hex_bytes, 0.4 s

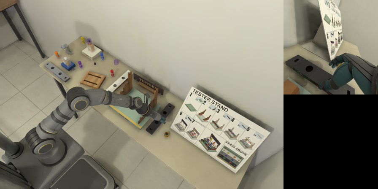R 107 1120 598, 27 91 33, 78 0 -63, 54, tips 13 6 105, 18 72 106, 3 75 105. Base. Camera 1171, 0 83 56, 100 0 0

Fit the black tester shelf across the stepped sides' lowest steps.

7B37FA94580080080044A8017E680280081A802800800800800800800
